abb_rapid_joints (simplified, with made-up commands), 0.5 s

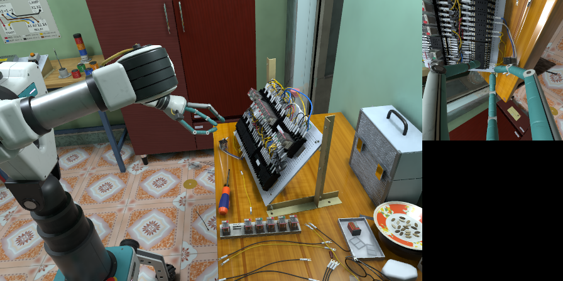R joints 107 -11 -107 100 -134 81 136, 537 252 104, 75 18 -64, -66 31 -69, 27, tips 0 -38 200, 10 5 199, -9 5 200. Torso joints 263. Base. Camera 563 -655 672, -4 82 -57, 99 -2 -11
MoveAbsJ [107.3,-11.1,-107.1,99.7,-133.6,80.6,135.7], v10, fine, tool0;
g_MoveTo 26.7;
Set_thumb [0.0,-37.7,199.8];
Set_index [9.5,5.1,199.4];
Set_middle [-9.3,5.2,199.7];
Set_torso [262.5];
Set_base [0.0,0.0,0.0];

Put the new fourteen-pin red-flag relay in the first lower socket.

MoveAbsJ [97.8,-4.5,-104.1,108.2,-145.4,84.0,164.6], v80, fine, tool0;
g_MoveTo 26.8;
Set_thumb [0.0,-38.0,199.8];
Set_index [9.7,5.1,199.4];
Set_middle [-9.5,5.2,199.7];
Set_torso [263.6];
